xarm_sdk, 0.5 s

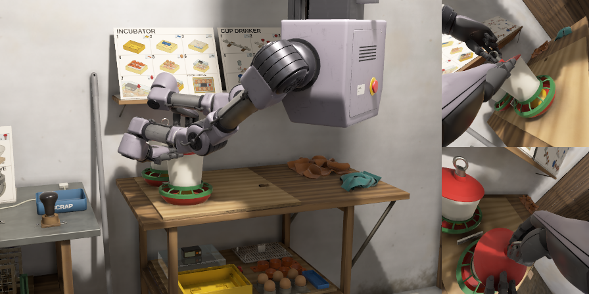R 657 -209 250, 0 0 -100, -15 -99 0, 13, tips 15 32 124, 21 58 125, 5 62 125, -12 43 56, -28 41 51. L 637 -73 146, 14 -45 -88, -5 89 -46, 30, tips 55 -104 74, 30 -143 97, 5 -154 101, -20 -145 97, -44 -122 85. Base. Camera -566 1372 641, 54 -81 -21, -83 -56 0
right.set_servo_cartesian([656.5, -208.6, 249.6, 179.8, -0.3, -8.7])
right.set_gripper_position(117)
right.move_thumb(15.0, 31.9, 124.2)
right.move_index(21.4, 57.8, 125.2)
right.move_middle(5.0, 62.4, 125.3)
right.move_ring(-11.8, 42.6, 55.8)
right.move_little(-27.8, 40.5, 50.8)
left.set_servo_cartesian([637.3, -73.0, 146.3, -152.3, 5.8, -173.5])
left.set_gripper_position(264)
left.move_thumb(55.5, -104.2, 74.1)
left.move_index(30.3, -143.5, 96.8)
left.move_middle(5.0, -154.4, 100.6)
left.move_ring(-20.1, -144.9, 97.3)
left.move_little(-44.2, -121.7, 85.1)
base.move(0.0, 0.0, 0.0)

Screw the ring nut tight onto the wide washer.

right.set_servo_cartesian([653.6, -208.4, 248.4, 179.8, -0.4, -1.7])
right.set_gripper_position(213)
right.move_thumb(15.2, 25.4, 124.1)
right.move_index(22.0, 66.2, 125.3)
right.move_middle(5.0, 68.6, 125.2)
right.move_ring(-11.8, 41.7, 58.4)
right.move_little(-27.7, 39.6, 52.3)
left.set_servo_cartesian([631.5, -68.0, 126.8, -157.2, 5.1, -173.5])
left.set_gripper_position(129)
left.move_thumb(55.5, -104.5, 74.3)
left.move_index(28.3, -131.4, 108.5)
left.move_middle(5.0, -124.8, 124.0)
left.move_ring(-20.1, -144.3, 97.5)
base.move(0.0, 0.1, 0.0)
